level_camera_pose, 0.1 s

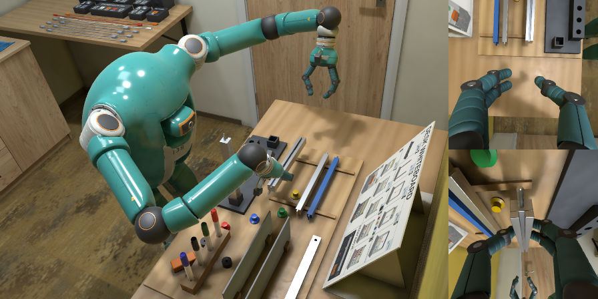R 38 897 893, 27 82 50, -88 0 48, 17, tips 0 -18 144, 12 16 146, -12 17 147. L 204 796 1160, -19 91 -38, -87 2 49, 37, tips 0 28 145, 12 -27 146, -12 -27 146. Base. Camera 980, -9 65 75, 99 14 0
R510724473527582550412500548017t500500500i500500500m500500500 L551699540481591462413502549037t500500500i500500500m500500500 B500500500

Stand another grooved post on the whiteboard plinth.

R510724474528582550412500548002t500533480i500473487m500472486
